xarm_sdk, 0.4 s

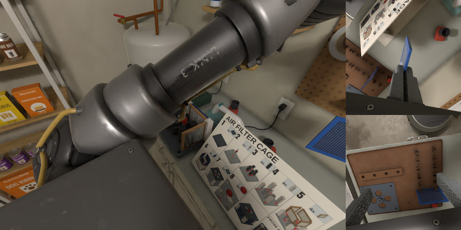R 343 -392 1240, 0 0 -100, 0 100 0, 110. L 600 21 1311, 0 1 -100, 91 41 0, 3. Base. Head 54 43. Camera 100 66 1584, 43 59 -69, 81 -59 0
right.set_servo_cartesian([342.9, -391.5, 1239.5, 180.0, -0.1, 180.0])
right.set_gripper_position(850)
left.set_servo_cartesian([599.6, 21.4, 1311.3, 179.7, -0.2, 114.0])
left.set_gripper_position(22)
base.move(0.0, 0.0, 0.0)
head.move(54.1, 43.2)

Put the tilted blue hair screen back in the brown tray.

right.set_servo_cartesian([341.8, -391.5, 1239.8, 180.0, 0.0, 180.0])
left.set_servo_cartesian([598.8, 21.7, 1311.8, 179.7, -0.2, 114.1])
left.set_gripper_position(0)
base.move(0.1, 0.0, -13.1)
head.move(54.0, 43.2)
